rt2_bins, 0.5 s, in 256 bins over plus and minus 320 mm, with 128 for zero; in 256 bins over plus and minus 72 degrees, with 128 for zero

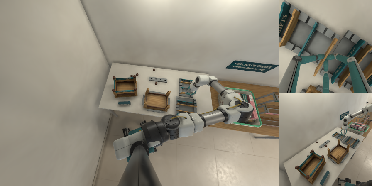R 270 -662 74, 0 0 -100, -89 45 0, 2, tips 0 -9 199, 4 5 198, -4 5 199. Base. Camera 30 -34 1133, 36 -12 -92, -34 -94 -1

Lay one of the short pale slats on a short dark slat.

0 126 167 156 127 128 194 238 128 128 128 128 128 128 128 128 128 128 128 128
